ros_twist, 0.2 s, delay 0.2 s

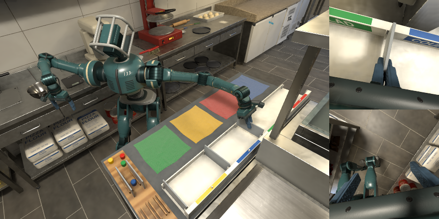R 312 -322 184, 0 0 -100, 0 -100 0, 110. L 261 800 77, 28 33 -90, 76 -65 0, 5. Base. Camera 1052 518 876, -73 -19 -65, -18 98 -9

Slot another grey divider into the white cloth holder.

right_twist: {linear: {x: 0.000, y: 0.000, z: 0.000}, angular: {x: 0.00, y: 0.00, z: 0.00}}
right_gripper: {position: 0.110}
left_twist: {linear: {x: -0.001, y: -0.001, z: -0.027}, angular: {x: 0.00, y: 0.00, z: 0.00}}
left_gripper: {position: 0.000}
cmd_vel: {linear: {x: 0.000, y: 0.000}, angular: {z: 0.00}}
